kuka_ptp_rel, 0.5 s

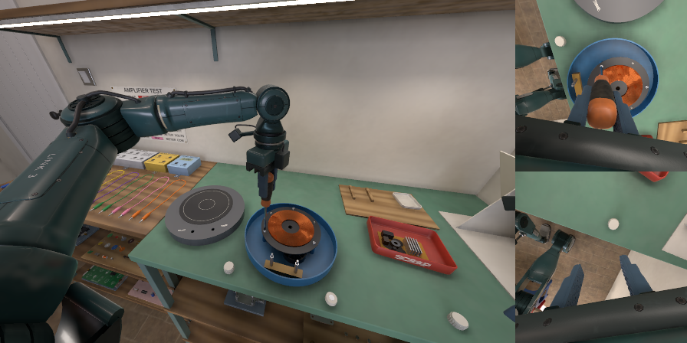R joints 94 72 -79 120 -81 103 10, 367 -310 175, -1 -1 -100, 64 -77 0, 54. L joints 110 35 -95 97 107 -95 138, 456 135 216, 0 1 -100, 97 -25 -1, 29. Torso joints 330. Base. Camera 114 32 481, 80 30 -51, 35 -94 0

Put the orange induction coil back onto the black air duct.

R: PTP_REL {A1 0.05, A2 -0.12, A3 0.02, A4 -0.14, A5 0.05, A6 0.10, A7 0.00}
L: PTP_REL {A1 -3.87, A2 0.76, A3 4.45, A4 0.47, A5 -2.72, A6 -2.55, A7 -59.12}
L: GRIP(0.0)
